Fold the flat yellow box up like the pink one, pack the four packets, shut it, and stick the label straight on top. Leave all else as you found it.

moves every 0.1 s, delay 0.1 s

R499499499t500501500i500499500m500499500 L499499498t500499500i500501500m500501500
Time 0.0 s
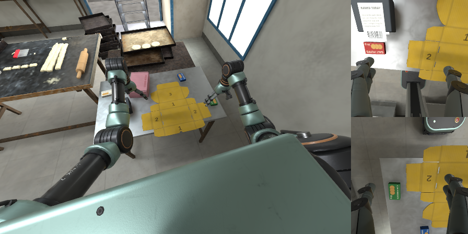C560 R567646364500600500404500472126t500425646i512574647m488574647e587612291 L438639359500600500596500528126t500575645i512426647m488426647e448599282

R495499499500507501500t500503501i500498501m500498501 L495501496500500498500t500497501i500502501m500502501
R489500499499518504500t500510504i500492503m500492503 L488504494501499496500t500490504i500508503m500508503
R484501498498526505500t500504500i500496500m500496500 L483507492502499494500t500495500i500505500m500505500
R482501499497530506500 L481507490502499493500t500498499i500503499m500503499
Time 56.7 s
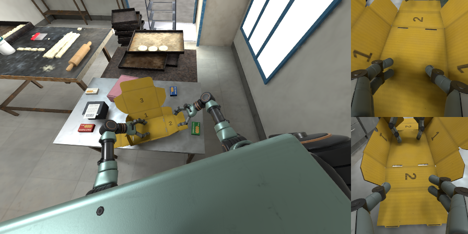C559 R505672346424562479473499596076t500452646i512546647m488546647e565623282 L452678332563570533538510408060t500539646i512462647m488462647e437627237

Rt500457481i500543485m500541485
Rt500475485i500528487m500525487
Rt500488491i500515490m500515490
hold
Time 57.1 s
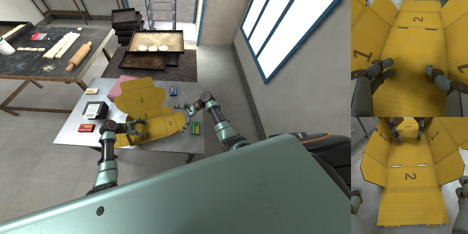C559 R505672346424562479473499596126t500405632i512596634m488595634e565623282 L452678332563570533538510408061t500539646i512462647m488461646e437627237

Lm500500501
Ri500501499
R499503501
R494512504500500498500
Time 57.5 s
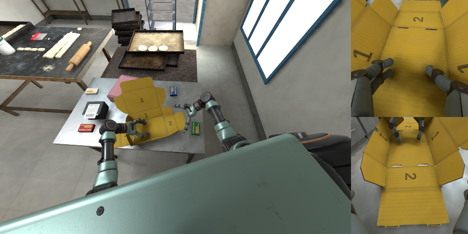C559 R505672346424562479473499596126t500398626i512602629m488602629e565623282 L452678332563570534538510408061t500539646i512462647m488461647e437627237

R489519505t500501500i500499500m500499500 Lt500502500
R483517503500500498500t500504502i500498502m500498502 Lm500501500
R480512500t500501500i500499500m500499500
R476504496500500500500t500504504i500496503m500496503
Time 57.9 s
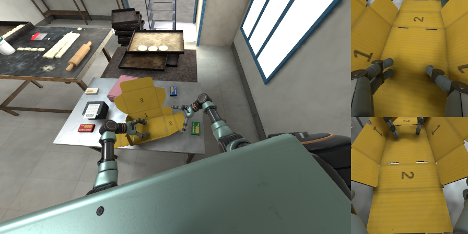C559 R501678348425563479472499596126t500399626i512601630m488600630e560623284 L452678332562570534538510408061t500540645i512462647m488461647e437627237

R479501494t500508506i500493505m500493505 Lt500501501
R487498496t500515510i500488508m500488508
R496497499500500501500t500518510i500485509m500485509 Lt500500501
R500497500t500514508i500488507m500488507
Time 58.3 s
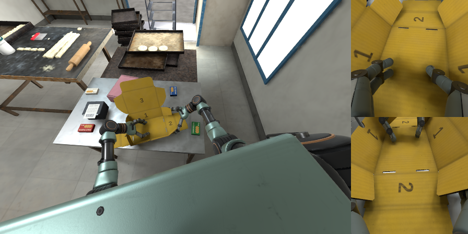C559 R493679346425563479472499596126t500408633i512594634m488593635e555623284 L452678332562570534538510408061t500540645i512462647m488461647e437627237

R501498500t500517509i500484507m500484507 Lm500501500
R501498499t500511506
R501497499t500508504
R501497500499500501500t500500501i500499500m500499500
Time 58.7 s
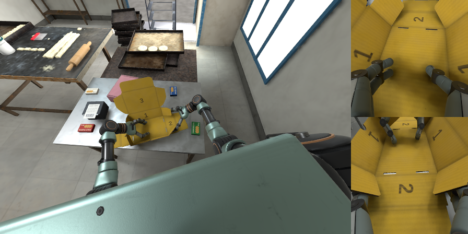C559 R493678346425562479472499596126t500427643i512577643m488575644e555623283 L452678332562570534538510408061t500540645i512462647m488461647e437627237

R501497501t500502502i500498502m500498502 Lt500500502
R501497500t500500499i500500501m500501500
R500497499t500502500i500499500m500499500 Lm500502500
R500497500t500499499i500500499m500501499
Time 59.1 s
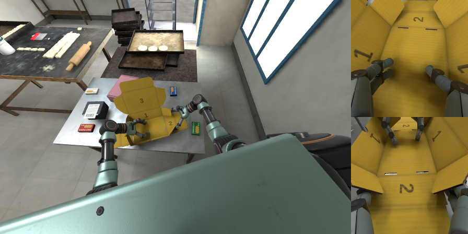C559 R494677346424562478472500596126t500428645i512575644m488573645e556623283 L452678332563570534538510408061t500539646i512462647m488461647e437627237

R500497500500500501500t500505503i500494500m500495500
R500497500t500503502i500496500m500497500
Rt500503501m500499500 Lm500502499
R500498500t500502500i500498500 Lt500500501
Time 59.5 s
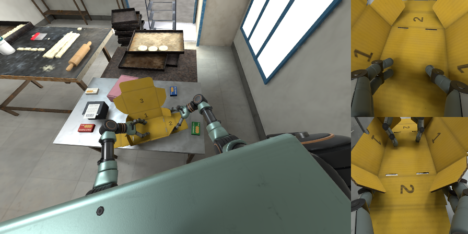C559 R494676346424561478473500596125t500430646i512573644m488571645e557623283 L452678332563570533538510408061t500539646i512462647m488461647e437627237

R499498500500500501500t500505502i500495501m500498500 Lt500501500
R499497500t500505502i500494501 Lm500499500
Rt500509503i500491501m500495500 Lt500501500m500499501
R499498499t500509502i500491501m500496500 Lm500498501
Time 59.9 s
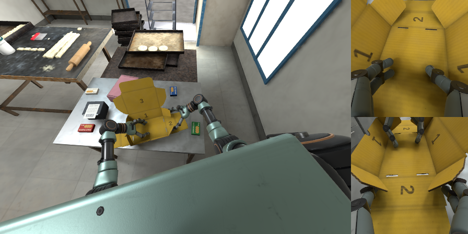C559 R494675346423560478473500596119t500433647i512570644m488568645e557623283 L452678332563570533538510408060t500539646i512462647m488463646e437627237

R498499499500500501500t500500499i500489503m500494502
R496499499t500501500i500488504m500491503 Lt500500501
R496500499t500507501i500486504m500487503 Lm500498501
R496500498t500510501i500491502 Lm500497501
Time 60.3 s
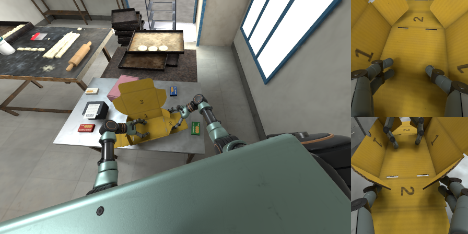C559 R494674345423560478473499596108t500438648i512563645m488563646e556624283 L452678332562570534538510408059t500539645i512462647m488463646e437627237

R497500498t500502500i500492501m500495500
R496499499499500501500t500501499i500496500
R495499499t500502499i500493500m500498500
R493500498t500506499i500493500m500496500 Lt500501501m500497501
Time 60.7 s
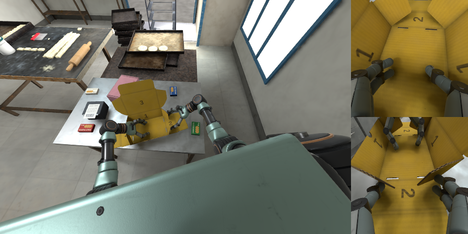C559 R492674345422559478473499596093t500443648i512554647m488552648e556624282 L452678332562570534538510408059t500539645i512462647m488463646e437627237

R492500497t500508499i500493500m500494499
R494500498t500509499i500494500m500494499
Rt500509499i500494500 Lm500496501
Rt500505499i500498500m500500501
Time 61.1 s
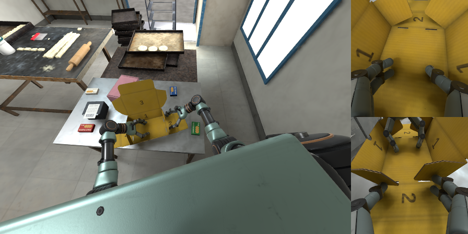C559 R490674344422559478473500596081t500450647i512549647m488547647e554624282 L452678332562570534538510408059t500539645i512462647m488463647e437627237

Rt500500499i500501500m500503500
Rt500496500i500504500m500505500
R497500500
R492500498t500496500i500503500m500503500 Lt500502501m500496500
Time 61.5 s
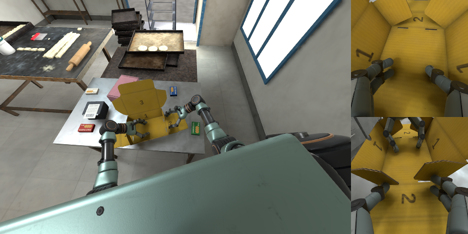C559 R490674344422559478473500596079t500452646i512548647m488548647e554624282 L452678332562570534538510408059t500539645i512462647m488462647e437627237

R485500496500500501500t500495500i500504500m500504500
R481501494499500502500t500494499m500504499
R481501494499500502500t500493499i500505499m500505499
R484501496499500502500t500492499i500506499m500505499 Lm500498500
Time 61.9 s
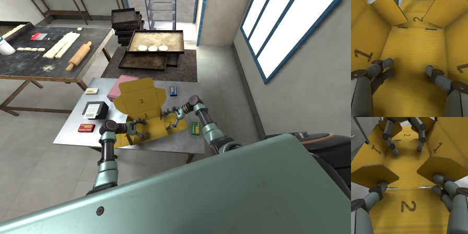C559 R485674343421558478473500596088t500447646i512553647m488553647e551624281 L452678332562570534538510408061t500539645i512462647m488460647e437627237

R487501497500500502500t500493500i500506500m500504500
R489501497500500502500t500492499i500508500m500505500 Lm500499500
R489501496499500502500i500505500
R490501497499500503500t500492499i500508500m500506500
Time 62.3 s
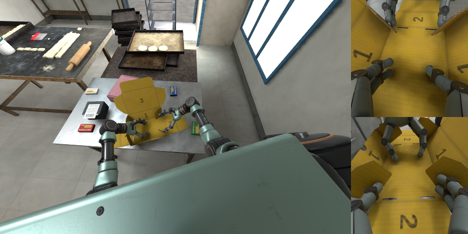C559 R480674341420555477473499596101t500440645i512559646m488557647e548624280 L452678332563570534538510408061t500539645i512462647m488460647e437627237

R490501497499500503500t500493499i500503500 Lm500500501
R489501497499500503500t500491499i500503500m500509500 Lt500502501
Rt500495499i500499500 Lm500501500
R506500502500500499500t500497500
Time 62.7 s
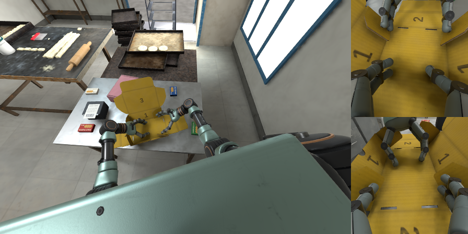C559 R476675340418552477472500596117t500430644i512566646m488564647e546624280 L452678332562570534538510408061t500539645i512462647m488460647e437627237

R519499506501500497500t500506502m500501500
R526499508501500495500t500513503i500496501m500495501 Lm500501500
R528498509501500495500t500519503i500490502m500489502
R528498508501500496500t500524502i500483503m500483503
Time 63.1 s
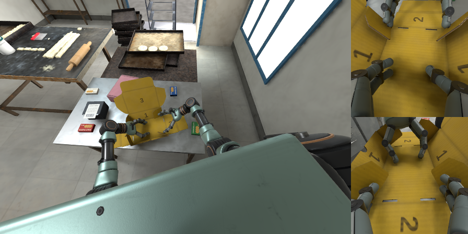C559 R481674341419554477473500596113t500434646i512565647m488566647e550624281 L452678332563570534538510408061t500540645i512462647m488461647e437627237

R529496508501500497500t500522500i500483502m500483502 Lm500502500
R531492508501500496500t500516499i500487501m500487501 Lt500501501
R531488507503499497500t500482498i500508498m500511497
R528488506507496499500t500485498i500504497m500506496
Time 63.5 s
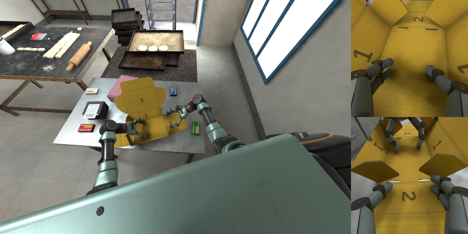C559 R493673345422559478473500596069t500461647i512546649m488547650e557624282 L452678332563570534538510408061t500540645i512462647m488461647e437627237

R522492504511491501500t500498498i500497497m500499497 Lm500502500
R517497504518486504500t500506499m500493499 Lm500503500
R515500504523481506500t500507500m500489500
R515502504526479507500i500495500m500495500
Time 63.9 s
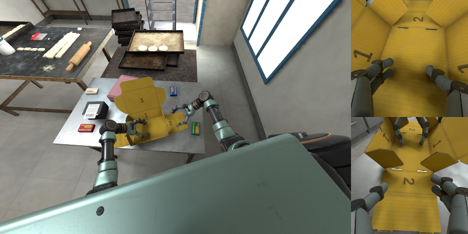C559 R502669346424562479465489593081t500450646i512547647m488551647e564623282 L451678332562570534538510408061t500540645i512462647m488461647e437627237

R514501505526478508500t500507500i500494501m500492500
R514502504526479508500t500507500m500495500
R514502504526478508500t500508500i500495500m500495500 Lt500500501
R514502504526479507500t500504500i500495500m500495500 Lm500503499
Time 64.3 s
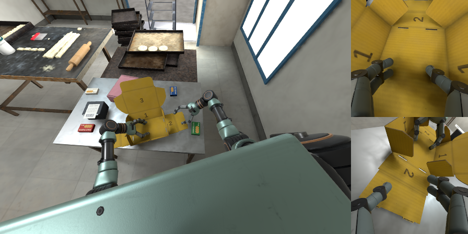C559 R509670348424561479442450564065t500458646i512540647m488541647e568622284 L452678332563570534538510408061t500540646i512462647m488461647e437627237

R514501504526479507500t500505500i500495500m500495500
R515501504527479507500t500505500i500495500m500495500
R515502504527478507500t500505500i500495500m500495500
R514502504526479507500t500506500i500495500m500495500
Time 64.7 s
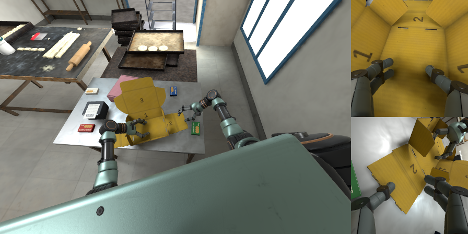C559 R515671350424562479435427522053t500465646i512535647m488536647e571621285 L452678332563570533538510408060t500539646i512462647m488463646e437627237

R512501504522481506500i500495500m500495500 Lm500501501
R506500502513489504500t500504499i500497499m500497499 Lm500500501
R502500501t500509498i500493499m500493499
Rt500501500i500498500m500498500
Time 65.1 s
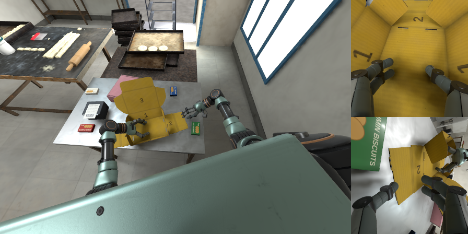C559 R520671351424562478440421485043t500470646i512530647m488531647e574620287 L451678332563570533538510408059t500539646i512462647m488463646e437627237

Rt500498500 Lm500499501
R499501500 L501511498
R498505500i500501500 L501513498
R497509500 L501515498m500498500
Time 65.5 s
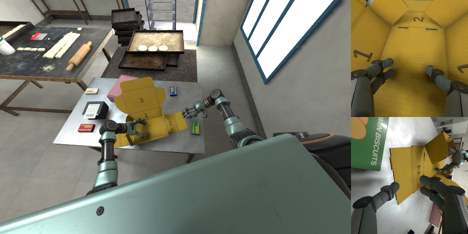C559 R520671351424561479441421483039t500472645i512527647m488528647e574620287 L451678332562570534538510408059t500539646i512462647m488464647e437627237

R496510500
R495508500
R494505500 Lm500497501
R494502500
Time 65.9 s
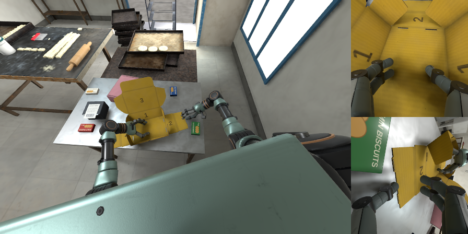C559 R519674351424561479441421483040t500471645i512528647m488528647e572620288 L451678333563570534538510408059t500539645i512462647m488463646e437627238

R493500499 Lm500497501
R493500499
R494501500t500500501 Lm500496501
hold
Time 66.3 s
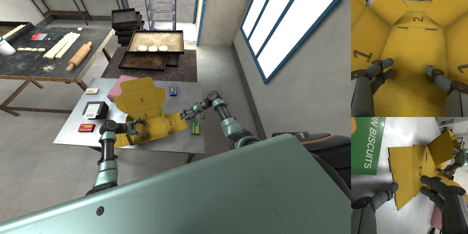C559 R516675351424562479441421483040t500470645i512528647m488528647e570620287 L451678333563570534538510408059t500539645i512462647m488463646e436627238

hold
Lm500496501
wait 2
R492493499 Lm500495501
R489484498 Lt500502501
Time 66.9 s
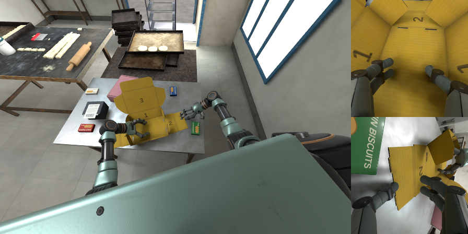C559 R516675351425562479440422483040t500471645i512528647m488528647e570621287 L451678333562570534538510408059t500539645i512462647m488463647e436627238

R485478497t500503500
R482478496t500507500
R477479494t500510499
R474482493t500513499 Lm500495501
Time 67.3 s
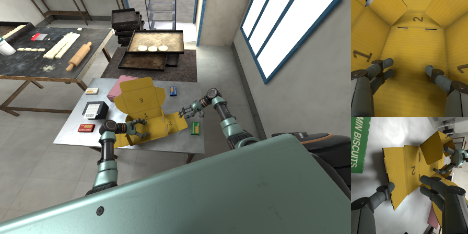C559 R514667350426564479439423483049t500462647i512528647m488528647e570621285 L451678332562571534538510408059t500539645i512462647m488462647e436627238

R473484493t500515498
R476487494t500508499i500499500m500499500
R492491499i500498500m500498500
R511493504t500499501i500499500m500499500 L500515498m500495500
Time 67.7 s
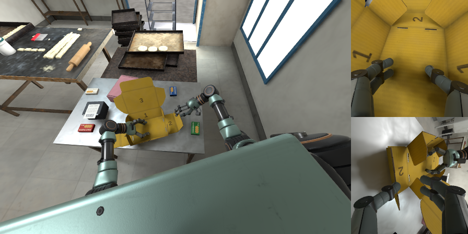C559 R507660348425563479439423482036t500475645i512528647m488528647e567623284 L451678333563570534538510408059t500539645i512462647m488462647e436627238

R528500509t500504500i500498500m500498500 Lt500502501
R532508510t500499500i500500501m500499500
R521508508t500499500i500499500
R507504504
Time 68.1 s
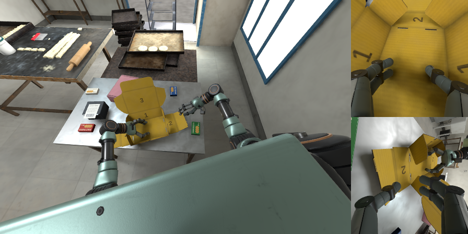C559 R515659350424562479441421483034t500475645i512526647m488526647e574621285 L451678333563570534538510408060t500539645i512462647m488461646e436627238

Lt500503502
Lm500497501
hold
hold
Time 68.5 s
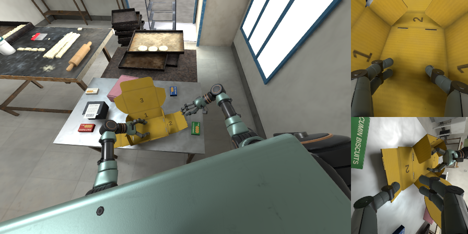C559 R518660351424561479441421483035t500473645i512526647m488526647e575620286 L452678333563570533538510408061t500539646i512462647m488460647e437627238

R499501501 Lm500498500
Lm500499500
R499501502 Lt500503501
hold
Lm500500501
hold
R502507501t500499500i500501500m500501500
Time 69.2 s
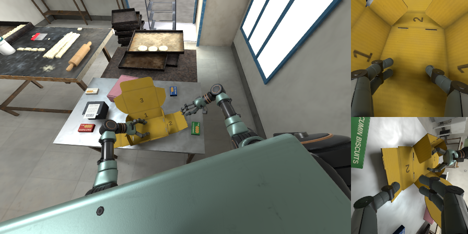C559 R517661351424561479441421483035t500473645i512526647m488526647e575620286 L451678333563570533538510408061t500540646i512462647m488460647e436627238

R506519502
R507528503t500497500i500503500m500503500 Lt500502501m500501500
R505530503m500502500
R496523501t500496500i500504500m500504500
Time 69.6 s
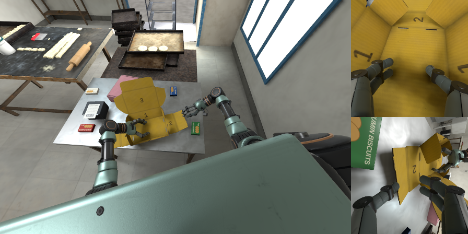C559 R519667352424561478441421483038t500472645i512527647m488527647e574620287 L451678333563570534538510408061t500540646i512462647m488461647e436627238

R484513497
R473506493t500496500i500504500m500504500
R469503491 Lt500501501m500501500
R471502493
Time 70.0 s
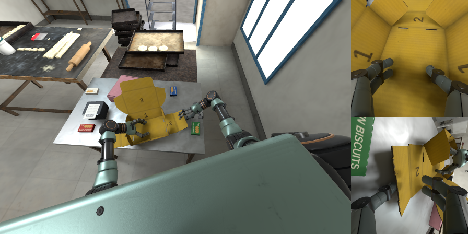C559 R514673350424561478441421483046t500468645i512531647m488531647e570621286 L451678333563570534538510408061t500540646i512462647m488461647e436627238

R473501494
R476500494
R477500494 Lm500502500
R478501494 Lt500501501
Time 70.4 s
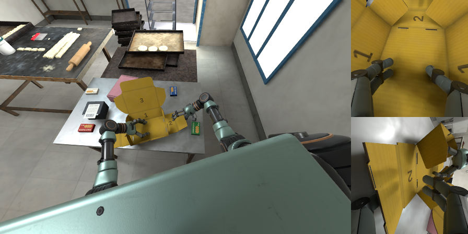C559 R502674347424562479441421483050t500466645i512532647m488532647e563623284 L451678333563570534538510408061t500540645i512462647m488461647e436627238

R479501495
R481496495
R483486496t500501501 Lm500503500
R483479496
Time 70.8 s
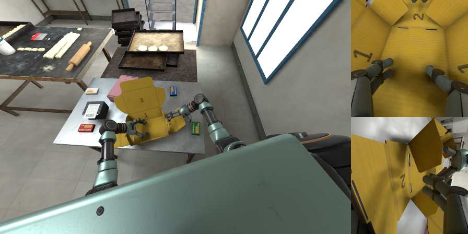C559 R494673344424562479441421483051t500465645i512532647m488532647e558624281 L451678333563570534538510408061t500540645i512462647m488461647e436627238

R481476496t500503500 Lt500500501
R482479496 Lm500503500
R486484497t500505499
R500489501t500504499i500498500m500498500
